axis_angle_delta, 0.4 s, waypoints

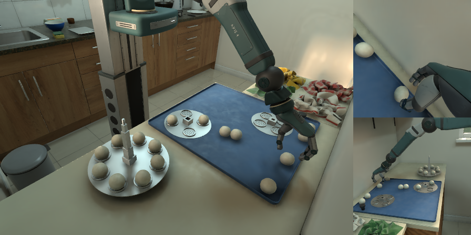R 790 -198 58, 6 -11 -99, 98 -16 8, 49, tips 15 15 124, 21 79 125, 4 79 125. Base. Camera 701 -770 494, -40 70 -59, 85 52 3

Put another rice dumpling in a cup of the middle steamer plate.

position: 0.0 0.0 -1.2; rotation: -0.07 -0.13 -0.99 0.7; gripper: 4.8; thumb: 0.0 0.3 0.0; index: 0.0 -0.2 0.0; middle: 0.0 -0.2 0.0
base: 0.0 0.0 -0.1
